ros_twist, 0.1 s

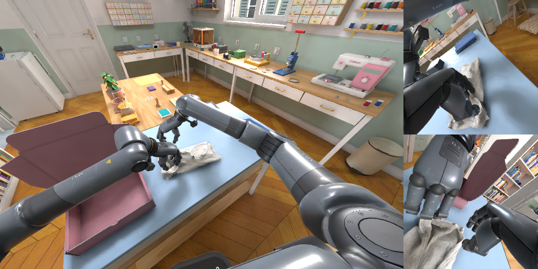R 611 18 108, 0 9 -100, 2 100 9, 28, tips 17 25 124, 26 69 125, 6 69 124, -15 69 121. L 480 23 100, -3 4 -100, -50 86 5, 28, tips 17 -25 124, 26 -69 125, 6 -69 125, -15 -69 121. Base. Head -14 43. Camera 131 -20 579, 71 -18 -68, -25 -97 0

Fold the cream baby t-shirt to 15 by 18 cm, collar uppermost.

right_twist: {linear: {x: 0.048, y: -0.149, z: 0.037}, angular: {x: -0.18, y: 0.01, z: -0.16}}
right_gripper: {position: 0.028}
right_thumb: {thumb_x: 0.000, thumb_y: 0.000, thumb_z: 0.000}
right_index: {index_x: 0.000, index_y: 0.000, index_z: 0.000}
right_middle: {middle_x: 0.000, middle_y: 0.000, middle_z: 0.000}
right_ring: {ring_x: 0.000, ring_y: 0.000, ring_z: 0.000}
left_twist: {linear: {x: -0.021, y: -0.018, z: 0.030}, angular: {x: -0.24, y: -0.14, z: 0.38}}
left_gripper: {position: 0.028}
left_thumb: {thumb_x: 0.000, thumb_y: 0.000, thumb_z: 0.000}
left_index: {index_x: 0.000, index_y: 0.000, index_z: 0.000}
left_middle: {middle_x: 0.000, middle_y: 0.000, middle_z: 0.000}
left_ring: {ring_x: 0.000, ring_y: 0.000, ring_z: 0.000}
cmd_vel: {linear: {x: 0.000, y: 0.000}, angular: {z: 0.00}}
head: {pan: 0.00, tilt: 0.00}
